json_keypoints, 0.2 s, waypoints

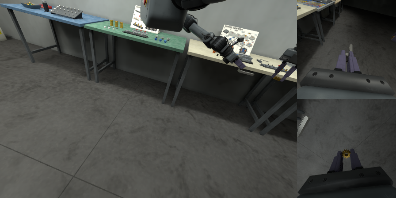R 555 -327 1035, 0 0 -100, 49 -87 0, 26. L 548 -121 993, 82 -39 -42, -43 -90 0, 12. Base. Camera -196 -744 1232, 22 75 -63, 97 -16 16
{"right": {"points": [554.6, -326.8, 1155.2, 543.6, -306.8, 1035.2, 566.0, -346.9, 1035.2]}, "left": {"points": [450.1, -74.5, 1044.4, 541.4, -135.5, 993.5, 555.1, -106.7, 993.4]}, "base": [0.0, 0.0, 0.000]}

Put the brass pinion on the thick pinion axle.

{"right": {"points": [555.9, -326.7, 1156.2, 551.4, -318.0, 1036.2, 561.2, -335.4, 1036.2]}, "left": {"points": [451.6, -74.4, 1045.3, 545.6, -130.2, 994.8, 554.2, -112.1, 994.8]}, "base": [12.3, -6.2, 0.025]}
